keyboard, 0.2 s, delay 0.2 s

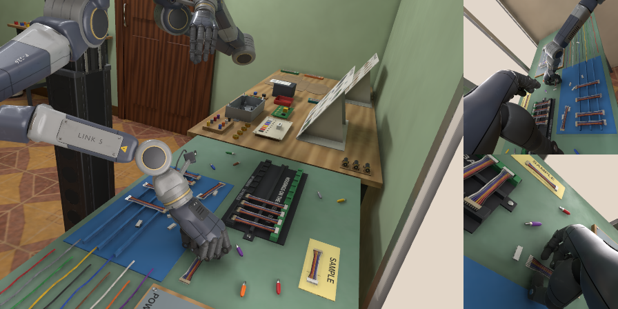R 2 494 520, 2 100 0, 93 -2 -36, 11, tips 18 29 107, 18 65 108, 6 44 71, -10 41 63, -21 39 56. L -81 172 933, 1 97 -26, -6 26 96, 96, tips 15 12 123, 21 -106 124, 4 -106 125, -13 -107 122, -28 -104 102. Base. Camera 490, 5 44 90, 99 -12 0

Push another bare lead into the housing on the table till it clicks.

R> x5 thumb 0 6 0 index 1 -5 0 ring 0 -1 1 little 0 0 2
